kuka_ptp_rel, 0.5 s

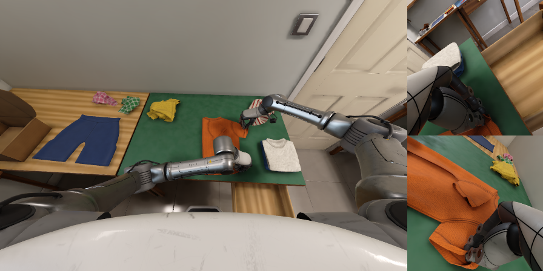R joints 47 52 -63 84 98 -48 -51, 642 -255 826, -1 -1 -100, 23 97 -2, 0, tips 17 44 135, 26 54 136, 9 54 135, -11 52 132. L joints 31 8 -71 106 33 -68 -3, 372 -184 819, 0 1 -100, -1 100 1, 0, tips 17 -44 135, 26 -57 136, 7 -53 136, -11 -51 131. Torso joints 811. Base. Head 0 56. Camera 127 -3 1497, 55 0 -83, 0 -100 0

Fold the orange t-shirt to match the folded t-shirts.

R: PTP_REL {A1 4.11, A2 0.28, A3 -1.59, A4 4.05, A5 -2.75, A6 -4.48, A7 4.69}
L: PTP_REL {A1 -1.44, A2 2.23, A3 1.30, A4 2.95, A5 0.83, A6 3.00, A7 -1.34}
L: SET_thumb({thumb_x 0.0, thumb_y -0.2, thumb_z -0.9})
